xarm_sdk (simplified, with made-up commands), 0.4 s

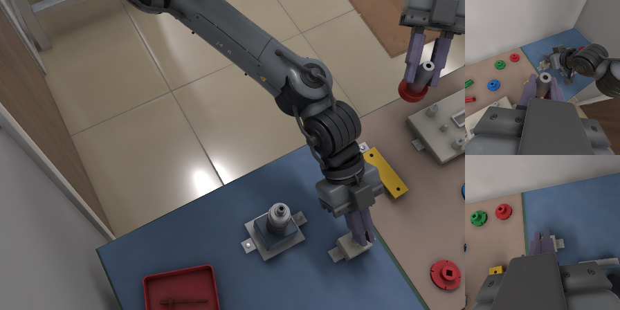R 610 -45 83, 71 0 -71, 1 -100 0, 4. L 463 112 260, 63 -53 -56, -64 -77 0, 24. Camera 697 -345 914, -36 19 -91, 47 88 0
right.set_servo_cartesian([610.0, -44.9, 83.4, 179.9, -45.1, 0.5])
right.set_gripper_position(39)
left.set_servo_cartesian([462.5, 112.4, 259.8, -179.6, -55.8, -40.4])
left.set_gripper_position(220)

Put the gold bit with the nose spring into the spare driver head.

right.set_servo_cartesian([608.2, -46.9, 132.0, 179.8, -45.0, 0.5])
right.set_gripper_position(1)
left.set_servo_cartesian([462.6, 112.3, 260.0, -179.6, -55.8, -40.4])
left.set_gripper_position(0)
